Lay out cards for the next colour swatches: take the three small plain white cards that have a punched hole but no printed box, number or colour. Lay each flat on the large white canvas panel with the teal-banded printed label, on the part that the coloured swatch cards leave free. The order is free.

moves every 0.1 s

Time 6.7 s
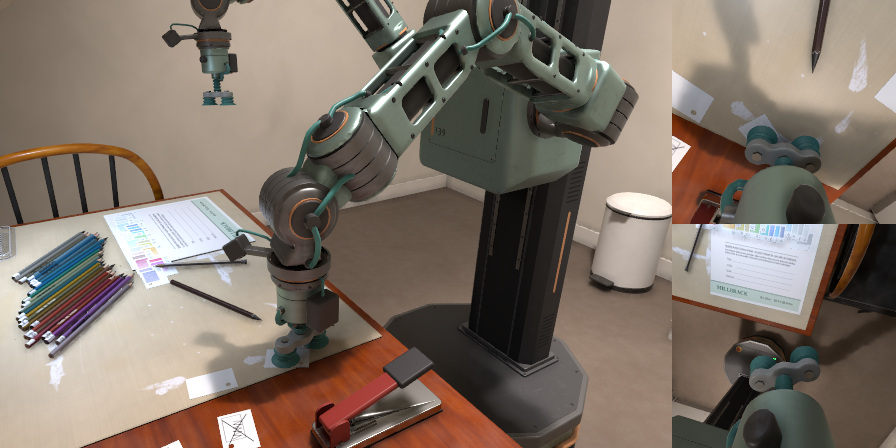C524 R442551503502599486415509551040e492476565 L489601373501600500569499572000e541511420

L500497501498499504500
L500490501495498508500e500482514
L499485503492497511500
L497483506491495514500
L494484511491495515500
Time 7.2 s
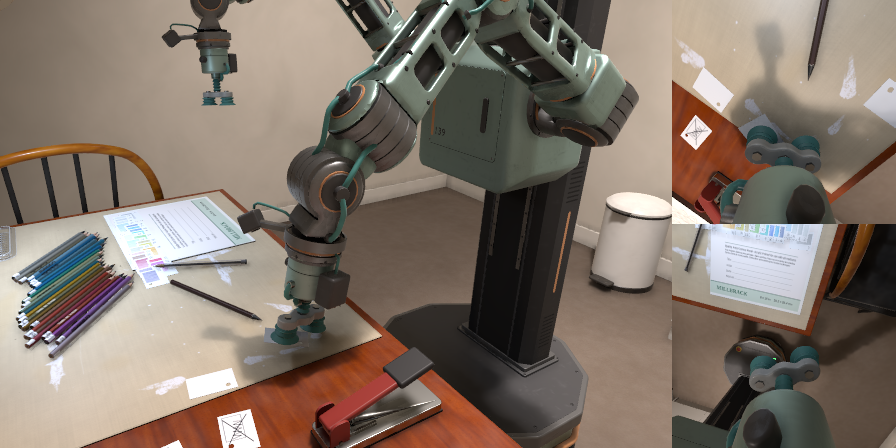C524 R442551503502599486415509552040e492476565 L488596374484598490564518575000e542502428

L490486517491496515500
L486488525492496516500
L483489531494496517500
L481490536495496517500
L480491538497497517500e504488521
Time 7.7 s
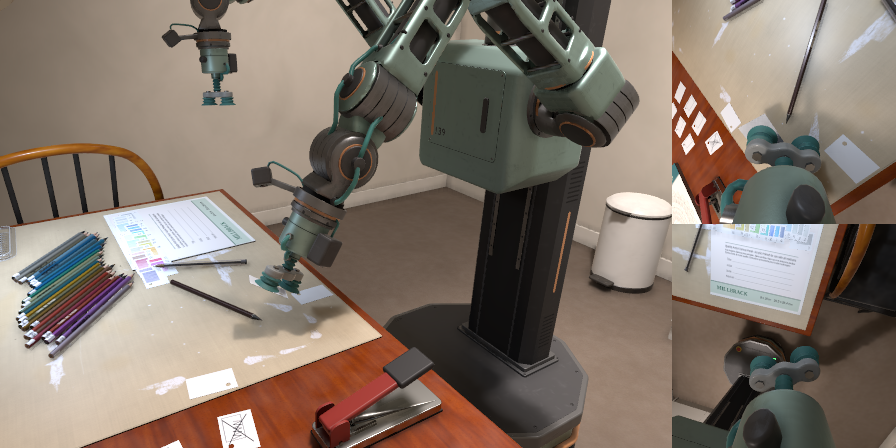C524 R442551503502599486415509551040e492476565 L479589391453584473545549575000e542491444

L479493539499498517500e508489509
L478493541500498517500e506491506
L477494543502498516500e503494504
L476495545504498514500e501498503
L476496547508499510500e501500499
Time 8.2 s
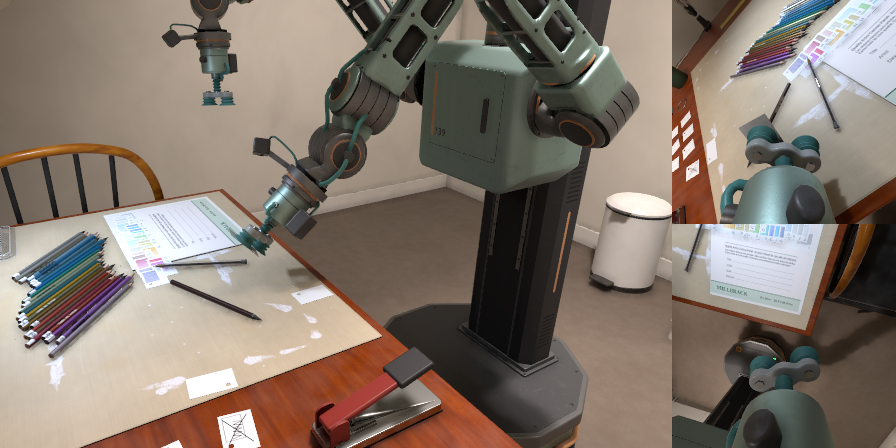C524 R442551503502599486415509551040e492476565 L467586415432569473526556578000e545487448

L477497548510500505500e500501497
L478497546512499499500
L479499545514499494500e496504500
L479500545514499491500e495507496
L480502543513499489500e491511499
